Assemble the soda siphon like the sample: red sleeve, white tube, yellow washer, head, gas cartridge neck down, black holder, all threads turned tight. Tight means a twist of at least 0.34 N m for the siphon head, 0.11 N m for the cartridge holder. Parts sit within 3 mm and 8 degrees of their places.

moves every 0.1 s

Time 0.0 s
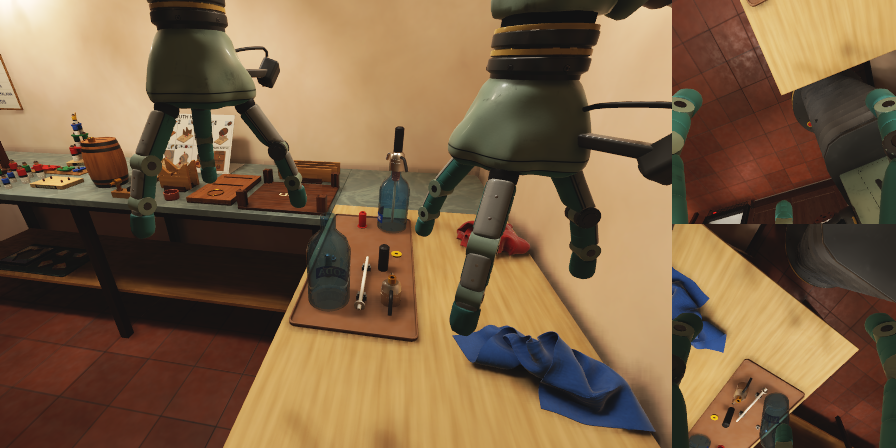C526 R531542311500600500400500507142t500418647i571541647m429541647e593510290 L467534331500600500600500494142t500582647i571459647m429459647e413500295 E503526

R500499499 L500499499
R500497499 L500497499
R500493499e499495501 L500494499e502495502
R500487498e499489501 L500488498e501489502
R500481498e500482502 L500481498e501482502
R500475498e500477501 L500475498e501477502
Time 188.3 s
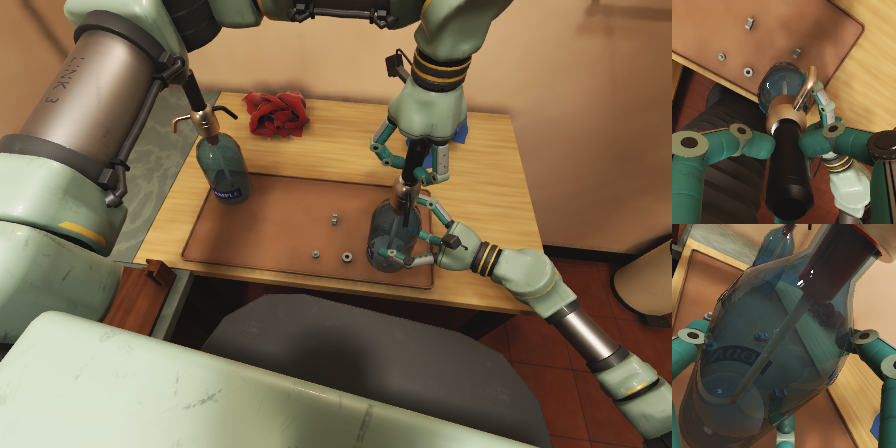C557 R531640337421521557558498581106t500428646i548528648m453529647e607622239 L526594333500600500562500578021t500521631i515492631m484492631e456536339 E514557

L498502501500573500500
L499502501500573500500
L499502501500574500500
L500502501500574500500e502492498
L500502501500574500500
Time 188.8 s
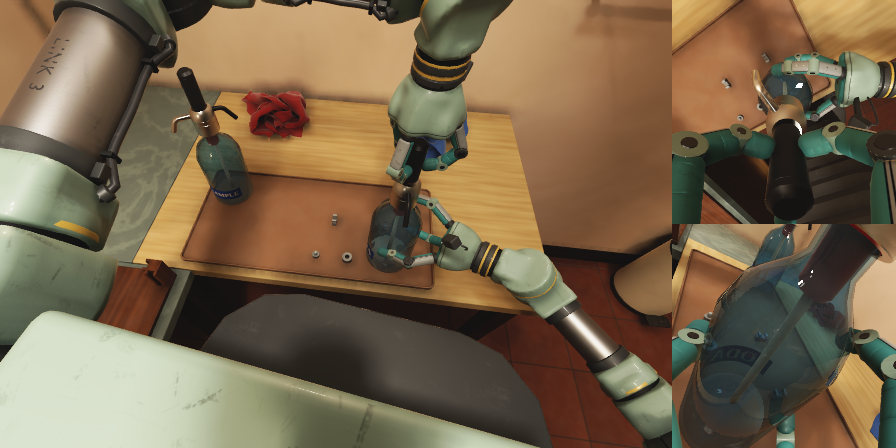C557 R531640336421520557558498581106t500428646i548528648m453529647e607622239 L526594334500600500597500474021t500521631i515492631m484493631e456530338 E514557

L500502501500574500500
L500502500500574500500
L500502500500573500500
L500502499500573500500
L500502499500573500500
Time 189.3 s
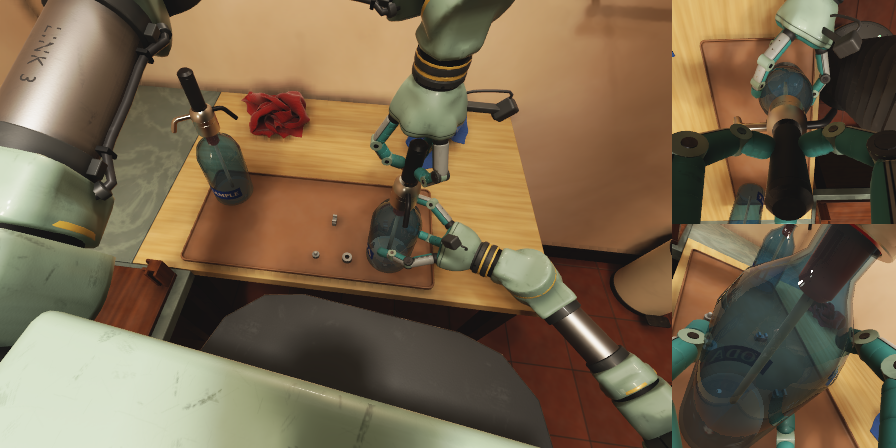C557 R531640336421520557558498581106t500428645i549528648m453529647e607622239 L527595334500600500525500403021t500521631i515492631m484493631e457526337 E514557

L500502499500574500500
L500502499500574500500
L500502499500572500500
L500502499500562500500
L500502499501548500500
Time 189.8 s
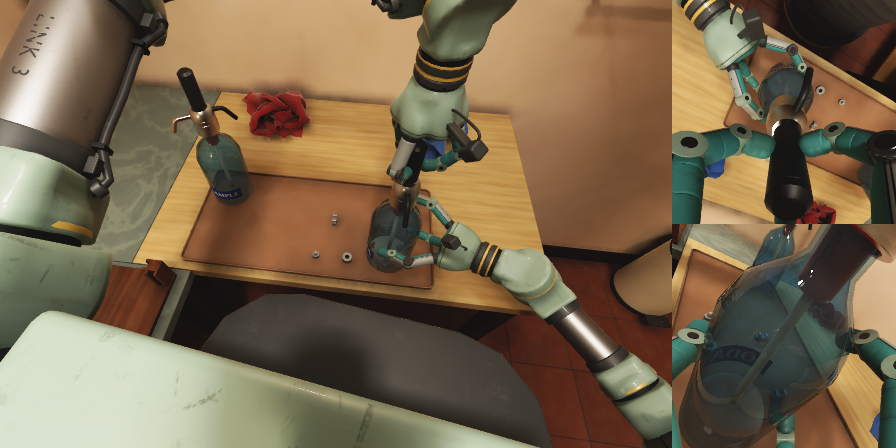C557 R531640336421521557558497581106t500428645i549528648m453529647e607622239 L527595334500600500430500429021t500522631i515492631m484493631e458523336 E514557

L499502499501530500500
L499502499
hold
hold
hold
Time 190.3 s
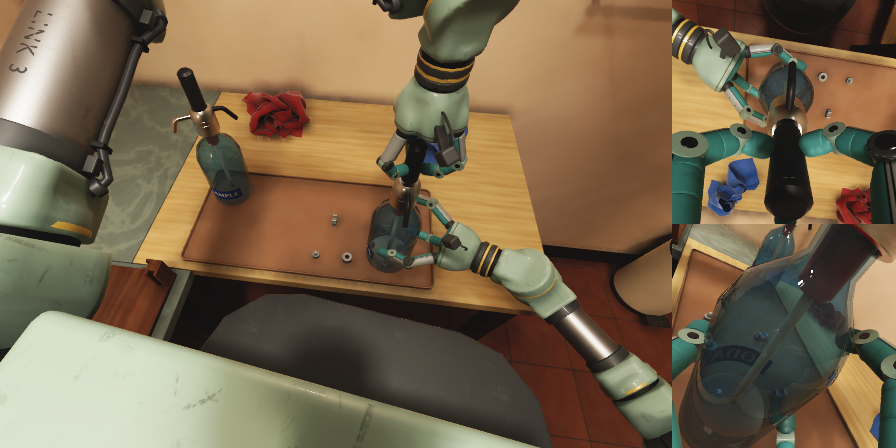C557 R531640336421520557558497581106t500428645i549528648m453529647e607622239 L527595334500600501414500449021t500522631i515492631m484493631e458522335 E514557

L499499499
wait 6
Lt500490494i489507493m511507493
Lt500491495i490506494
Lt500495497i495503497m505503497
Lt500501500i499500500m500501500
Lt500502500i501499500m499499500
Lt500503500i502498500m497499500
Lt500504500i503498500m497498500
Lt500505501i507496500m494496500
